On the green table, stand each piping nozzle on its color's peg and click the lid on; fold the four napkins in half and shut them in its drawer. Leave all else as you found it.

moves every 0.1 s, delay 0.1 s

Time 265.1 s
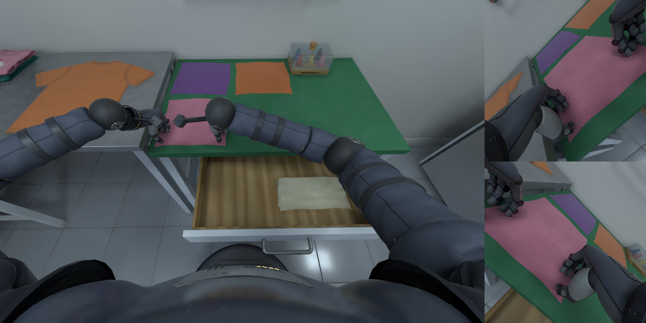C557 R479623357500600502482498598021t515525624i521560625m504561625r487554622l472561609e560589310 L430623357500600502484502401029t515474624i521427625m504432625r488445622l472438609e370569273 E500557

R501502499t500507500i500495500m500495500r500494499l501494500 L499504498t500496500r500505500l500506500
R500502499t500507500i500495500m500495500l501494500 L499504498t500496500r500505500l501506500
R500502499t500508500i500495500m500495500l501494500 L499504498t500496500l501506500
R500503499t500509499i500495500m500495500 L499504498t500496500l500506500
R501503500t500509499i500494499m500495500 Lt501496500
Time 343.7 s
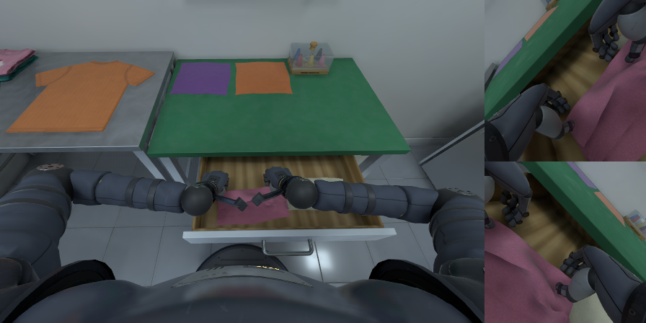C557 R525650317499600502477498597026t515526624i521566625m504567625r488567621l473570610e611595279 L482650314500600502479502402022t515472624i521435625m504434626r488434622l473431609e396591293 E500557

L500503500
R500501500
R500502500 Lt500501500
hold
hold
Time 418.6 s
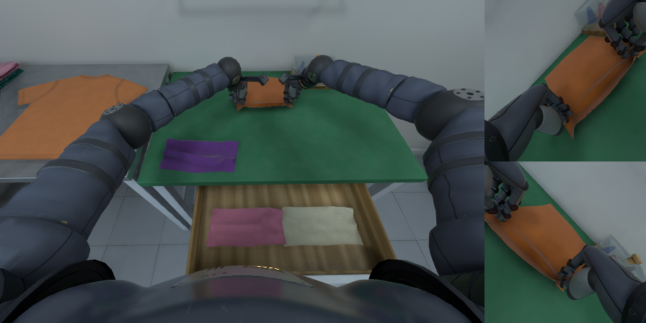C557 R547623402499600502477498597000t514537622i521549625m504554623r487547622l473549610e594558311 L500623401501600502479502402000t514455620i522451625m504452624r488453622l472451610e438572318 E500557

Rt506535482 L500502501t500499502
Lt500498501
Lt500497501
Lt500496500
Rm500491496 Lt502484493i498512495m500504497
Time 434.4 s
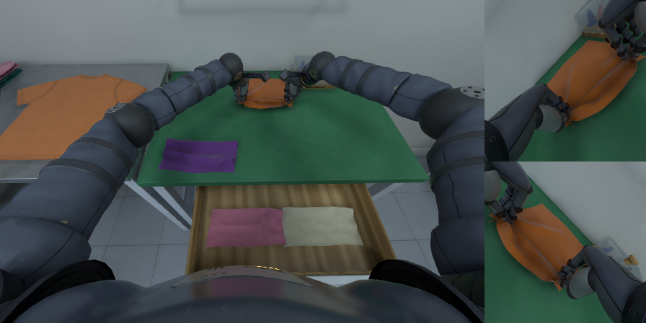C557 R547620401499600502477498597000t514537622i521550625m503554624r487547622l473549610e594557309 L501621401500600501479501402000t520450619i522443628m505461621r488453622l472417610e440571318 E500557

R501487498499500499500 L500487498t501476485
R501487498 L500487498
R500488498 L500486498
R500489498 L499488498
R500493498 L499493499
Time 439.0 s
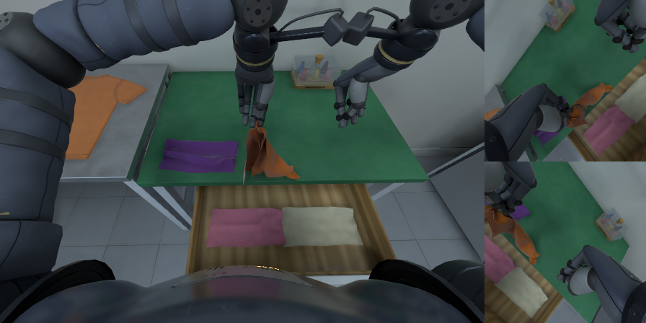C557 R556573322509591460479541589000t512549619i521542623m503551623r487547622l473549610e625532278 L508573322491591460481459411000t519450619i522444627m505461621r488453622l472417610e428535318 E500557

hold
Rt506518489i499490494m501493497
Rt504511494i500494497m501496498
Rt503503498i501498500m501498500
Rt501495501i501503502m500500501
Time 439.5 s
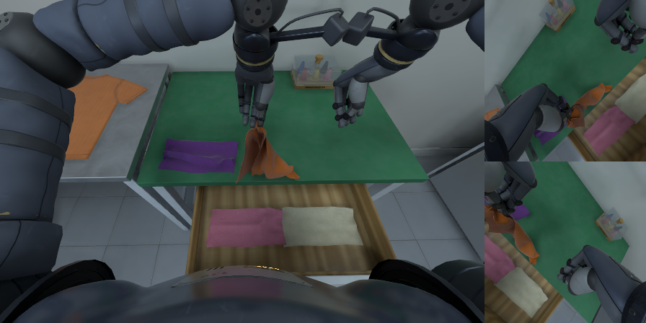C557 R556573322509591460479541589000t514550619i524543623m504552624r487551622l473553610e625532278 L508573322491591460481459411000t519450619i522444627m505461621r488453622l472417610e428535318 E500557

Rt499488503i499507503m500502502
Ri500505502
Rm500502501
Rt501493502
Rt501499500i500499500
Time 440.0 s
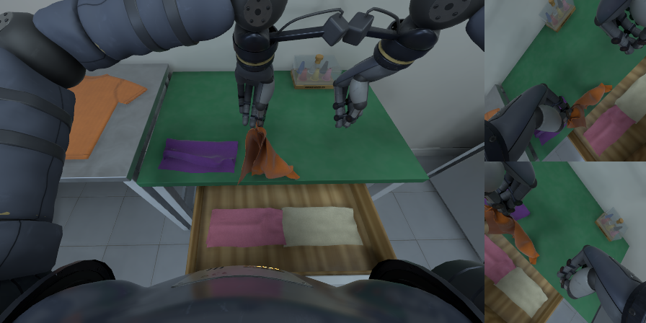C557 R556573322509591460479541589000t512539621i523549625m504554626r487551622l473553610e625532278 L508573322491591460481459411000t519450619i522444627m505461621r488453622l472417610e428535318 E500557

Rt503516494i499491497m500495498
Rt501494502i500511501m500508500r500511500l499511500
R501500500501500500500t501483503i500521502m500517501r500516500l499519500 L500497501
R502501501t500473504i499532503m501521501r500524500l500522500 L501495502
R503502502502500501500t500478501i500520500m501519500r501517500l500516500 L502493503501500500500
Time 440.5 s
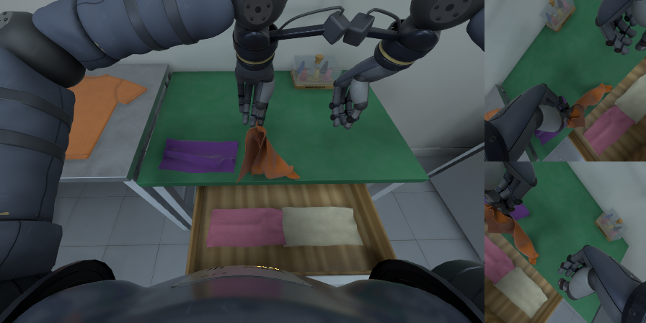C557 R556573322509592461479540589026t514526624i524567627m503568626r487567622l472570610e625533278 L508572322491591460481459411000t519450619i522444627m505461621r488453622l472417610e428534318 E500557

R503503502503500501500i498514499m500513500r501511500l501512499 L502490504502500500500
R504503502504500501500t501494500m500507500r500507500l500507499 L502488504
R505504503504500501500 L503486505501500499500
R506504504504500501500t501499501l500502500 L504484507502500499500e502483496
R507505505505500501500i499500499 L504482507503500499500e502477494
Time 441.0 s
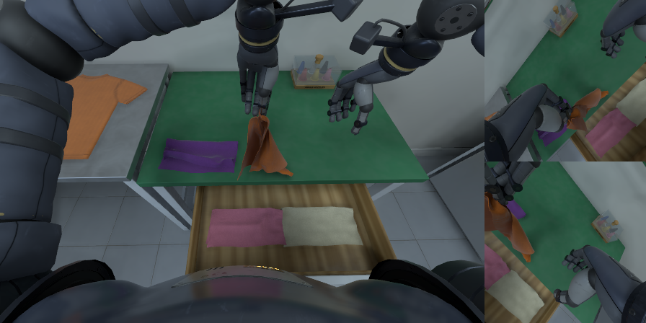C557 R558575324507594467478534592053t514513624i522581626m504580626r487580622l472582609e627534275 L510566325492592462481461410000t519450619i522444627m505461621r488453622l472417610e430531318 E500557

R507506505506500501500 L504482508e504481495
R506507506506500501500 L504482509502500499500e504481494
R506508507505500501500 L504482510503500499500e503479493
R505508508505500501500 L504483511504500499500e504483494
R505508509506500502500 L505484512505500499500
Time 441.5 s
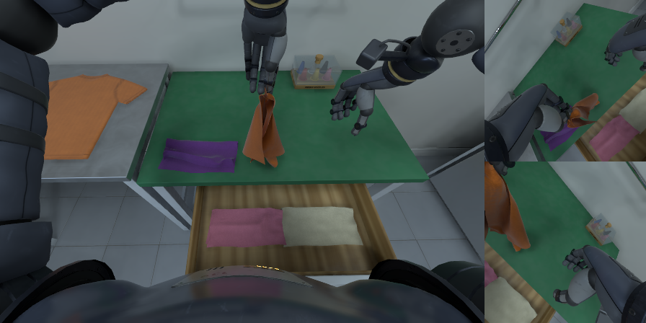C557 R562579328506597476478524594053t515513625i521581625m504580626r487581622l472583609e630538270 L512556330493594467480466408000t519450619i522444627m505461621r488453622l472417610e431520314 E500557

R504509509506500502500 L505485513505500499500
R504509510505500501500 L505486513505500499500
R503509510505500501500 L505488513504500499500
R502508509504500501500 L504489512504500499500
R502507507504500501500 L504490510504500499500
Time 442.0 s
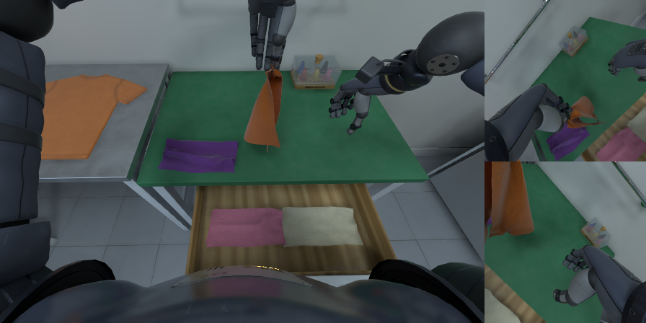C557 R564584333503599486477514596053t515513625i521581625m504580626r487581622l472583609e631541267 L515549338495597475480474405000t519450619i522444627m505461621r488453622l472417610e434515313 E500557

R502506506 L503492507
R501505505503501501500 L502493506502500500500
R500503504 L502495505502500500500
R501502502501500500500 L501497503
hold
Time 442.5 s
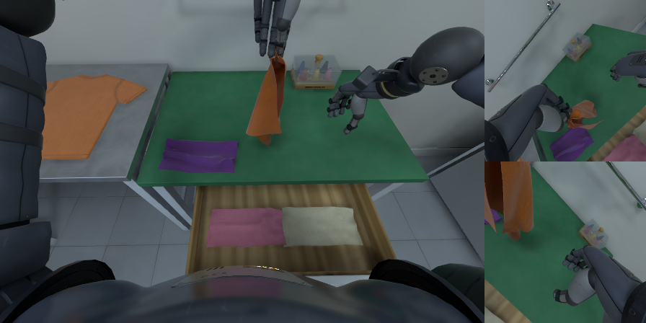C557 R564587336502600491478509597053t515513625i521581625m504580626r487581622l472583609e632543267 L517545341495598479480479404000t519450619i522444627m505461621r488453622l472417610e437514312 E500557

hold
L500500500
hold
hold
hold
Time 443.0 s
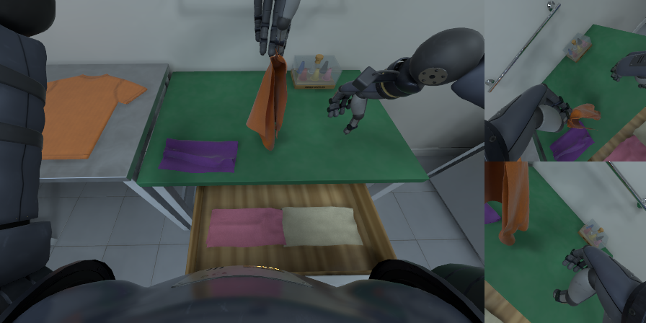C557 R564587337502600491478509597053t515513625i521581625m504580626r487581622l472583609e632543266 L517545342495598479480479404000t519450619i522444627m505461621r488453622l472417610e437514312 E500557

hold
hold
hold
hold
hold
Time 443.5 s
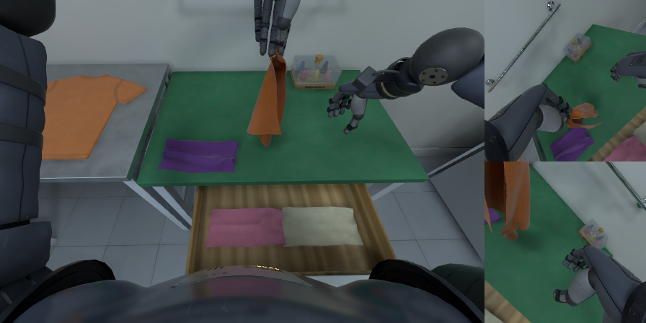C557 R564587337502600491478509597053t515513625i521581625m504580626r487581622l472583609e632543266 L517545342495598479480479404000t519450619i522444627m505461621r488453622l472417610e437514312 E500557

hold
hold
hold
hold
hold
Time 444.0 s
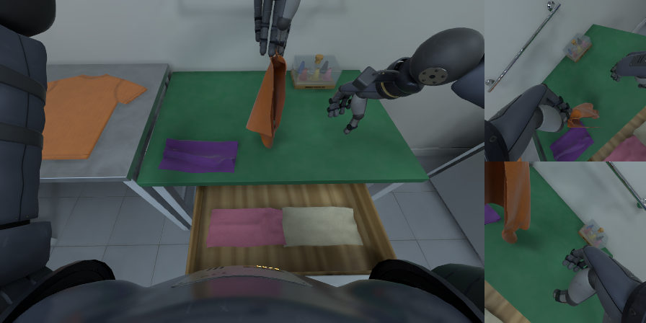C557 R564587337502600491478509597053t515513625i521581625m504580626r487581622l472583609e632543266 L517545342495598479480479404000t519450619i522444627m505461621r488453622l472417610e437514312 E500557

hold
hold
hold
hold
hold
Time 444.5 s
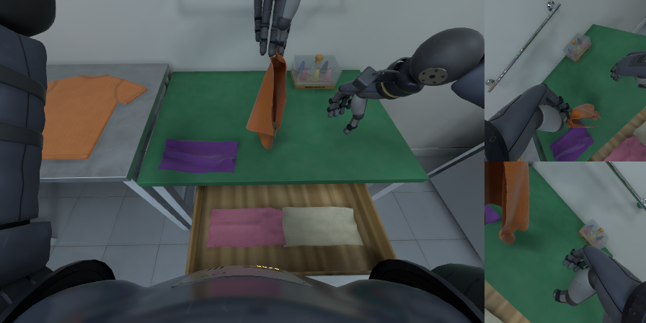C557 R564587337502600491478509597053t515513625i521581625m504580626r487581622l472583609e632543266 L517545342495598479480479404000t519450619i522444627m505461621r488453622l472417610e437514312 E500557

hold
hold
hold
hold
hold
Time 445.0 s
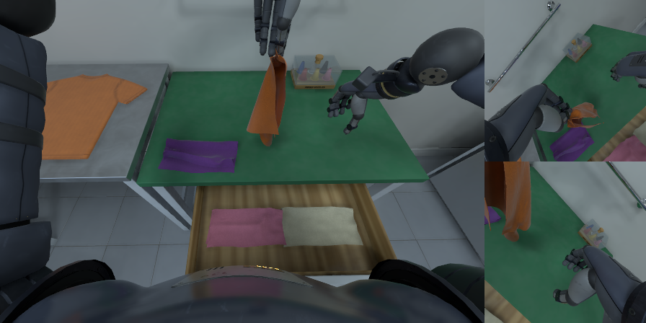C557 R564587337502600491478509597053t515513625i521581625m504580626r487581622l472583609e632543266 L517545342495598479480479404000t519450619i522444627m505461621r488453622l472417610e437514312 E500557

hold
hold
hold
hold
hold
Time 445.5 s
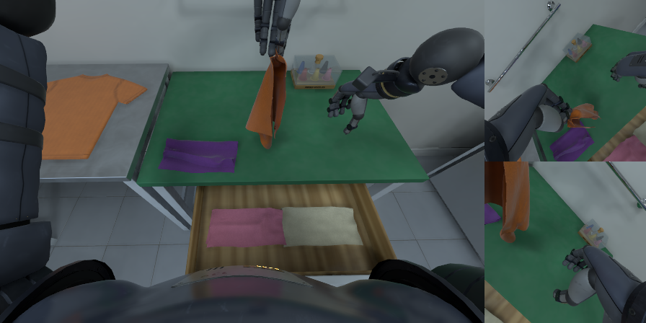C557 R564587337502600491478509597053t515513625i521581625m504580626r487581622l472583609e632543266 L517545342495598479480479404000t519450619i522444627m505461621r488453622l472417610e437514312 E500557

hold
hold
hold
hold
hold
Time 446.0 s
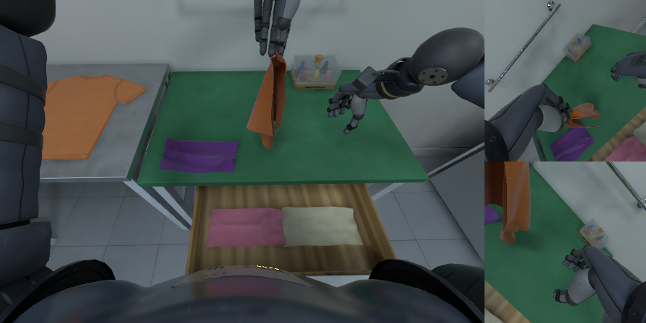C557 R564587337502600491478509597053t515513625i521581625m504580626r487581622l472583609e632543266 L517545342495598479480479404000t519450619i522444627m505461621r488453622l472417610e437514312 E500557

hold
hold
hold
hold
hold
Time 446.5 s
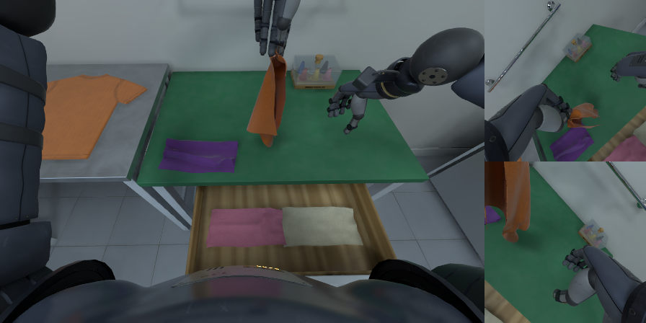C557 R564587337502600491478509597053t515513625i521581625m504580626r487581622l472583609e632543266 L517545342495598479480479404000t519450619i522444627m505461621r488453622l472417610e437514312 E500557

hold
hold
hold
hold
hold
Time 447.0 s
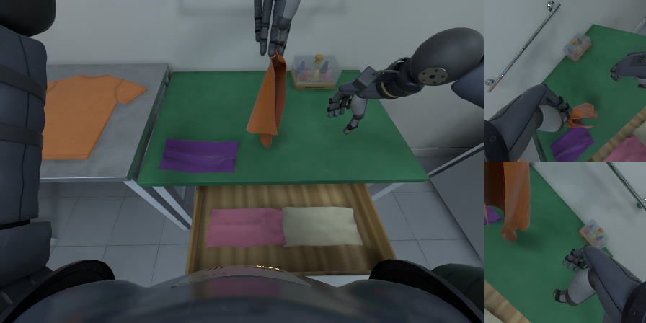C557 R564587337502600491478509597053t515513625i521581625m504580626r487581622l472583609e632543266 L517545342495598479480479404000t519450619i522444627m505461621r488453622l472417610e437514312 E500557

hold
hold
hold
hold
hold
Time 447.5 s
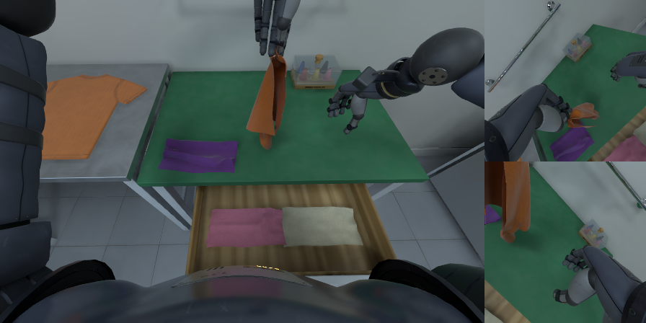C557 R564587337502600491478509597053t515513625i521581625m504580626r487581622l472583609e632543266 L517545342495598479480479404000t519450619i522444627m505461621r488453622l472417610e437514312 E500557

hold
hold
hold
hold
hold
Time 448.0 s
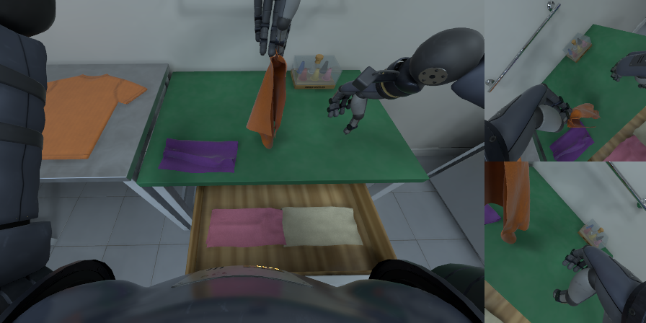C557 R564587337502600491478509597053t515513625i521581625m504580626r487581622l472583609e632543266 L517545342495598479480479404000t519450619i522444627m505461621r488453622l472417610e437514312 E500557

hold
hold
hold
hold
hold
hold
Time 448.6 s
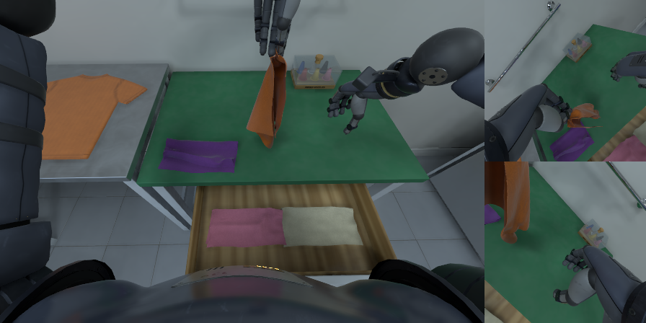C557 R564587337502600491478509597053t515513625i521581625m504580626r487581622l472583609e632543266 L517545342495598479480479404000t519450619i522444627m505461621r488453622l472417610e437514312 E500557

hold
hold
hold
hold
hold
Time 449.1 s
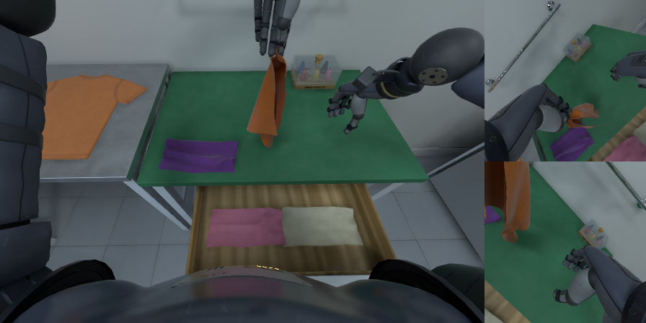C557 R564587337502600491478509597053t515513625i521581625m504580626r487581622l472583609e632543266 L517545342495598479480479404000t519450619i522444627m505461621r488453622l472417610e437514312 E500557

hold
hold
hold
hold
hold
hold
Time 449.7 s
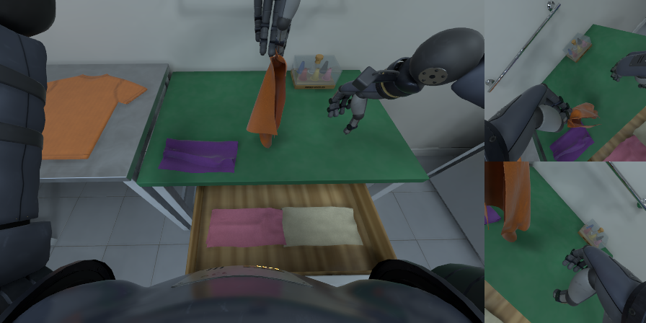C557 R564587337502600491478509597053t515513625i521581625m504580626r487581622l472583609e632543266 L517545342495598479480479404000t519450619i522444627m505461621r488453622l472417610e437514312 E500557

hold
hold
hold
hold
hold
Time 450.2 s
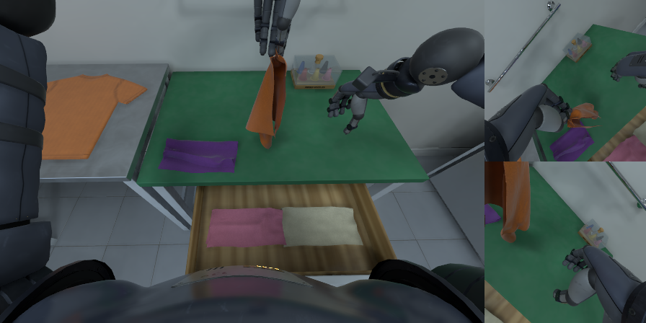C557 R564587337502600491478509597053t515513625i521581625m504580626r487581622l472583609e632543266 L517545342495598479480479404000t519450619i522444627m505461621r488453622l472417610e437514312 E500557

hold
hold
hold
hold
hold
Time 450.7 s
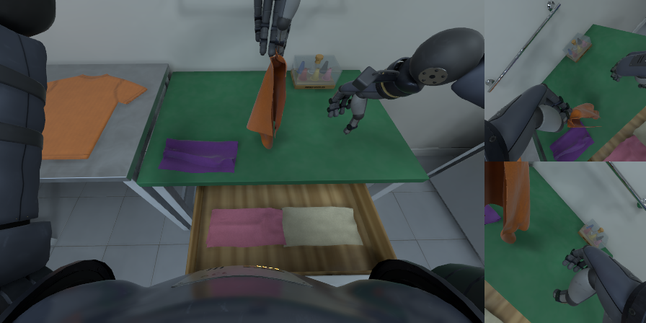C557 R564587337502600491478509597053t515513625i521581625m504580626r487581622l472583609e632543266 L517545342495598479480479404000t519450619i522444627m505461621r488453622l472417610e437514312 E500557

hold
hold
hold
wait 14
L500500502 B498500500
L500500504 B496500500
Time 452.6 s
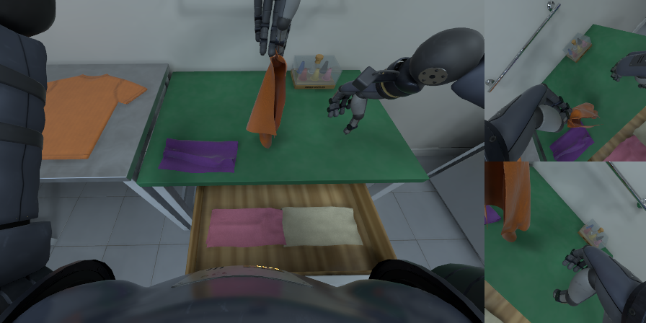C557 R564587337502600491478509597053t515513625i521581625m504580626r487581622l472583609e632543266 L517545342495598479480479404000t519450619i522444627m505461621r488453622l472417610e437514312 E500557

L500499505 B495500500
L500499506 B493500500
L500500509 B491500500
L500500510 B489500500
L499499511 B488500500
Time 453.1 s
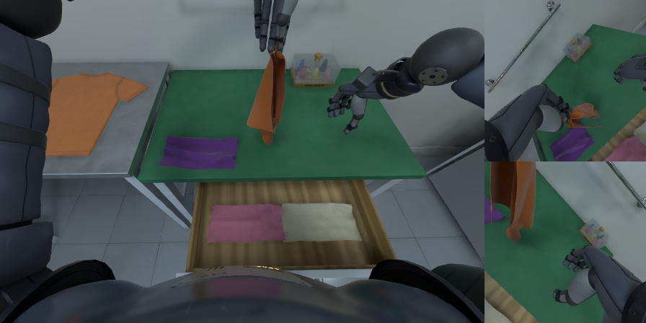C557 R564587337502600491478509597053t515513625i521581625m504580626r487581622l472583609e632543266 L517545346495598479480479404000t519450619i522444627m505461621r488453622l472417610e438514313 E500557

L499500512 B487500500
L500500514 B486500500
L500500515501500500500 B485500500
L500500515 B484500500
L500500515 B484500500
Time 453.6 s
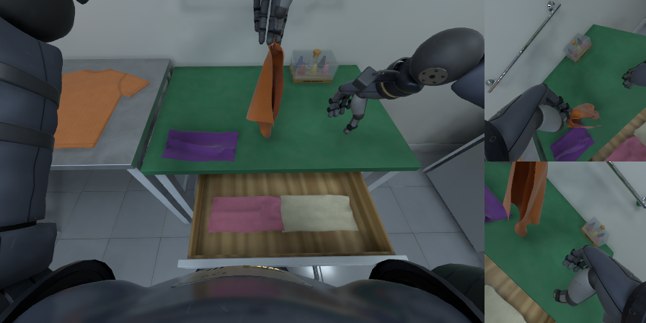C557 R564587337502600491478509597053t515513625i521581625m504580626r487581622l472583609e632543267 L517545353495598480479479404000t519450619i522444627m505461621r488453622l472417610e440515314 E500557

L500500515 B484500500
L500500515 B485500500
L500500515 B485500500
L499500515e506499499 B485500500
L499499513 B486500500
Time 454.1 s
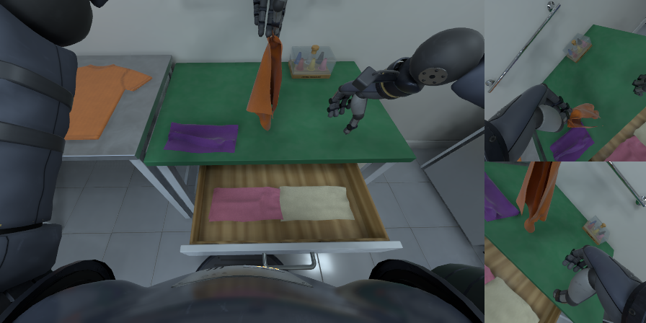C557 R564587337502600491478509597053t515513625i521581625m504580626r487581622l472583609e632543267 L517545362495598480479479404000t519450619i522444627m505461621r488453622l472417610e444517315 E500557

L500498511 B488500500
L500500511 B489500500
L500501511 B490500500
L500501508 B492500500
L500500505 B494500500
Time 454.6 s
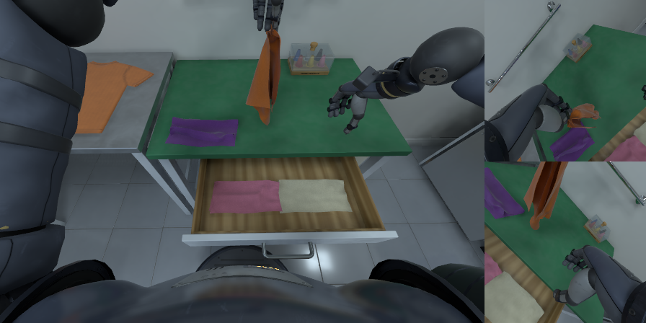C557 R564587337502600491478509597053t515513625i521581625m504580626r487581622l472583609e632543267 L517545368495598480479479404000t519450619i522444627m505461621r488453622l472417610e449517314 E500557

L499500504 B496500500
L499500503 B497500500
hold
hold
hold
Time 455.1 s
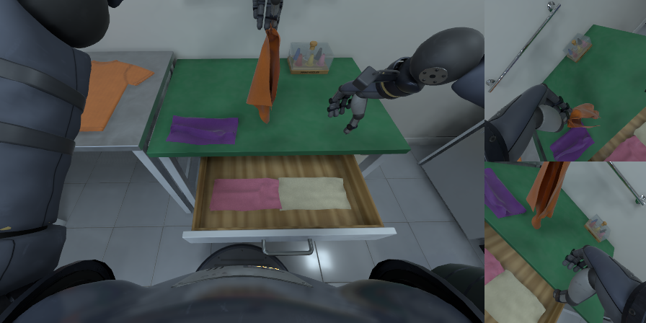C557 R564587337502600491478509597053t515513625i521581625m504580626r487581622l472583609e632543267 L517545370495598480480479404000t519450619i522444627m505461621r488453622l472417610e449517314 E500557

hold
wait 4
R499500500501501501500t500503500i500497501m500497500r500497500l500497500
R498500500502502503500t500505500i500495501m500495500r500495500l500495500
R497501501503504504500i500495500
R495501501504506505500t501509499i500496499m500497499
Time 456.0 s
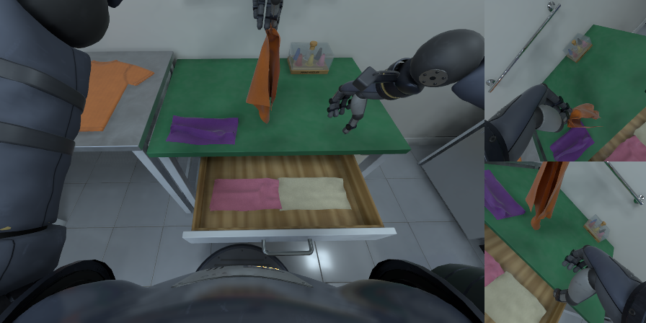C557 R564587337499600493480507598046t515516625i521577626m504577626r487577622l472579609e632543265 L517545370495598480480479404000t519450619i522444627m505461621r488453622l472417610e449517314 E500557

R494501501505507508500t500502500i500499500
R493502502506508510500
R492503502507510510500
R491503502507511511500
R491503502507511512500
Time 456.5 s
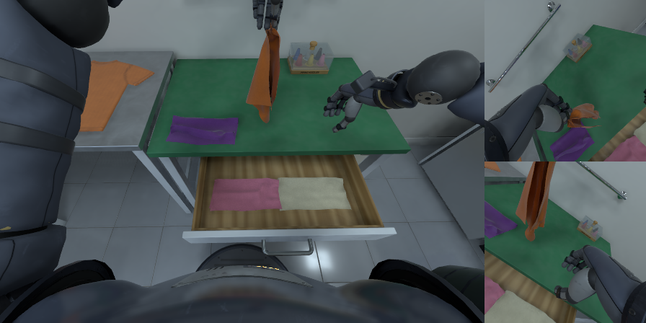C557 R560588338485599504493495600041t515519625i521575626m504575625r487576622l472578609e634545263 L517545370495598480480479404000t519450619i522444627m505461621r488453622l472417610e449517314 E500557

R490503502508511512500
R490503502508511512500
R491503502508511512500
R490503502508511512500
R490504501507511512500
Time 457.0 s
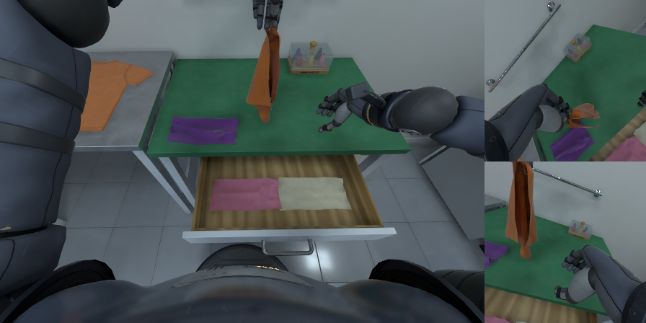C557 R554589340466591523517481597041t515519625i521575626m504575625r487576622l472578609e634549260 L517545370495598480480479404000t519450619i522444627m505461621r488453622l472417610e449517314 E500557

R490504501507511511500
R490504502508512511500
R489504502508512512500
R489504502508511512500
R489504502508511512500e492511519
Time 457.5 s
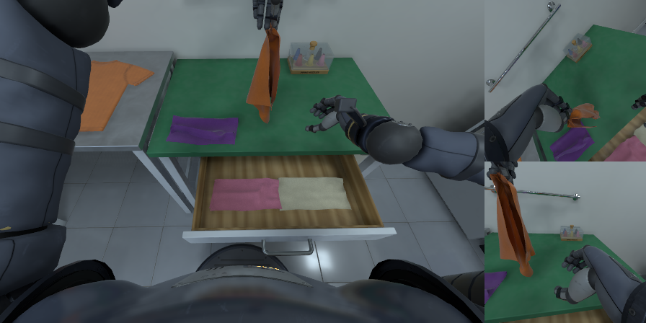C557 R548591342455577545542474587041t515519625i521575626m504575625r487576622l472578609e633554265 L517545370495598480480479404000t519450619i522444627m505461621r488453622l472417610e449517314 E500557

R489504502508511512500
R489504502508511512500
R489504502508511512500
R489504503507511512500
R488504503507511512500
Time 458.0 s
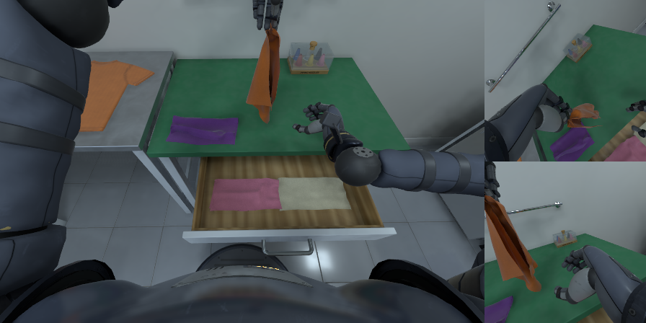C557 R542592344450557565565474572041t515519625i521575626m504575625r487576622l472578609e627563277 L517545370495598480480479404000t519450619i522444627m505461621r488453622l472417610e449517314 E500557

R487504502508511511500
R488505502508511511500e476533517
R488505502508511512500e474539511
R488504502508512512500e472541508
R488504502508511512500e471539505
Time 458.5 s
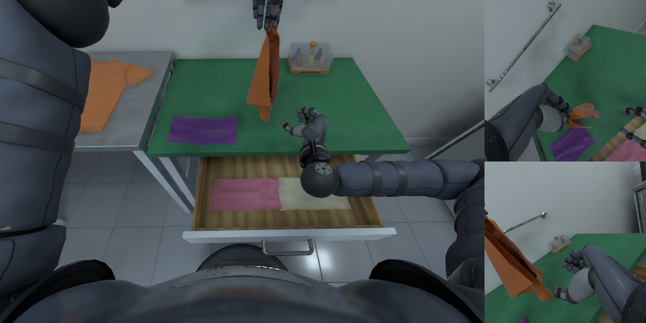C557 R536594346456536582583482553041t515519625i521575626m504575625r487576622l472578609e614580287 L517545370495598480480479404000t519450619i522444627m505461621r488453622l472417610e449517314 E500557

R488504503507511511500e471537502
R489504502507510511500e471534499
R489504501507509510500e473530497
R491503502505507508500e477524496
R494502502504506506500e482518496
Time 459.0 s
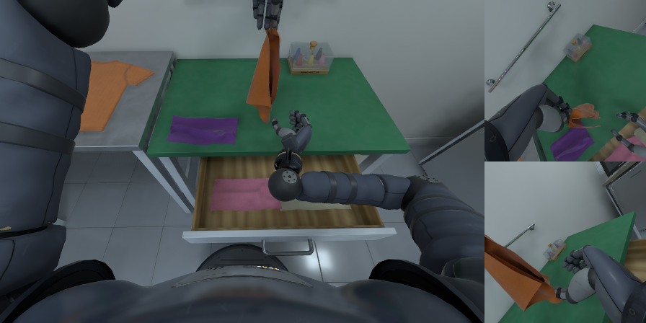C557 R530595348468515593594495533041t515519625i521575626m504575625r487576622l472578609e599599287 L517545370495598480480479404000t519450619i522444627m505461621r488453622l472417610e449517314 E500557

R496501501503504504500e487513496
R497501500502502502500e491510496
R498501500501501501500
hold
hold
